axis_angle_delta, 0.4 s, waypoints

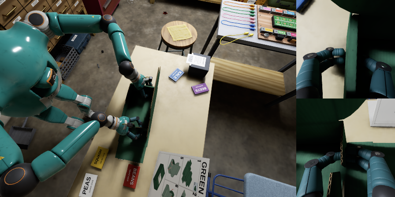R 664 -123 23, 79 9 -61, 7 -100 -6, 0, tips 0 -10 127, 12 6 130, -12 6 132. L 658 118 8, 50 1 -87, 2 -100 0, 11, tips 0 18 127, 12 -10 129, -12 -10 129. Base. Camera 724 -275 769, -8 41 -91, 98 19 0

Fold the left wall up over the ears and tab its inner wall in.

right position: 0.3 -0.1 -0.6; rotation: -0.68 0.65 0.34 0.3; thumb: 0.0 0.7 -0.4; index: 0.0 -0.8 -0.4; middle: 0.0 -0.2 0.0
left position: 0.2 0.1 0.5; rotation: 0.98 -0.17 0.02 7.9; gripper: 0.9; thumb: 0.0 -0.1 0.0; index: 0.0 0.0 0.0; middle: 0.0 0.0 0.0
base: 0.0 0.0 0.0
